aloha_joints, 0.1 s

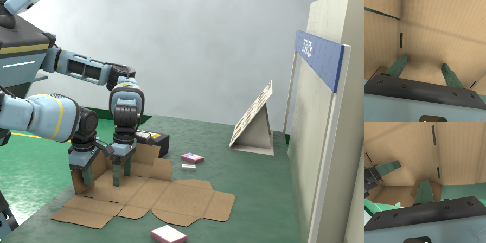R joints 110 38 -102 110 -94 60 -109, 449 -90 44, 0 31 -95, 1 -95 -31, 0. L joints 105 16 -98 86 81 -79 71, 505 44 15, 0 0 -100, 0 -100 0, 87. Torso joints 417. Base. Camera 961 -1236 552, -20 95 -24, 97 23 9
[1.834, 0.288, -1.706, 1.500, 1.407, -1.376, 1.238, 0.79, 1.920, 0.657, -1.787, 1.920, -1.641, 1.043, -1.894, 0.00, 0.417, 0.000, 0.000, 0.000]

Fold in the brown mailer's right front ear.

[1.813, 0.278, -1.720, 1.474, 1.394, -1.356, 1.228, 0.80, 1.914, 0.648, -1.789, 1.929, -1.655, 1.039, -1.867, 0.00, 0.417, 0.000, 0.000, 0.000]
